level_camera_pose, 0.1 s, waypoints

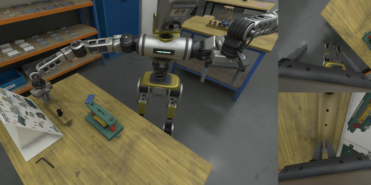R -587 725 718, 0 100 0, -38 0 -92, 16. L 331 387 508, 0 100 0, -98 0 18, 110. Base. Camera 776, 1 67 74, 100 -1 0
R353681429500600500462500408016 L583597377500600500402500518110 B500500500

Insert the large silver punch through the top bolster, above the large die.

R354676429500600500413500451000
